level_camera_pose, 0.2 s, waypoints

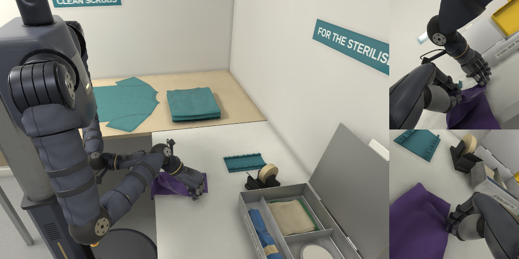R -11 741 678, 2 100 0, 100 -2 -7, 0, tips 15 38 125, 22 52 126, 4 50 127, -13 47 121, -28 49 109. L -158 687 722, 74 67 -1, -67 74 0, 0, tips 15 -38 124, 22 -50 126, 4 -49 125, -12 -47 122, -28 -49 109. Base. Camera 1611, -1 56 83, 100 1 0
R497685419502600500600498493000t500500500i500500500m500500500r500500500l500500500 L460672430574567499433574500000t500500500i500500500m500500500r500500500l500500500 B500500500

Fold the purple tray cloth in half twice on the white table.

R498683421502600500600498495000t501513496i499493497m500494498 L460672431575567500433575500000t501492498i499508497m500501499r500499500
